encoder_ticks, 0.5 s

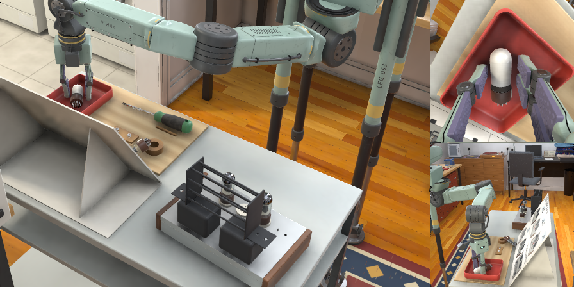R joints 22 105 94 70 75 91 55, 559 -524 39, 0 0 -100, -54 84 0, 40. Torso joints 609. Base. Camera 1631 356 1037, -69 -32 -65, -45 89 4
2297,3244,3120,2850,2896,3082,2677,40,609,0,0,2048

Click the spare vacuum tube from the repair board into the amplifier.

2282,3285,3095,2835,2862,3124,2632,40,609,0,0,2048
